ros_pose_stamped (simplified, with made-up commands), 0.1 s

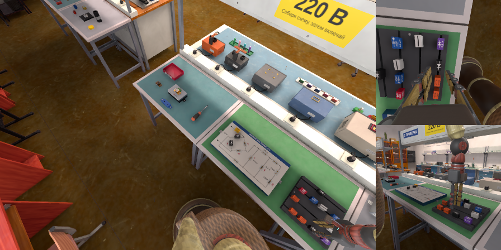R 498 -220 97, -1 1 -100, -96 -29 1, 40. Base. Camera 15 239 1055, 26 38 -89, 82 -57 0
pose: {position: {x: 0.4983, y: -0.2203, z: 0.0966}, orientation: {x: -0.802, y: 0.597, z: 0.008, w: 0.003}}
gripper: {position: 0.0403}
base: {forward: 0.0000, left: 0.0000, turn_left: 0.000}

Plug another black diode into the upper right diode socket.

pose: {position: {x: 0.4998, y: -0.2352, z: 0.0847}, orientation: {x: -0.767, y: 0.642, z: 0.004, w: -0.001}}
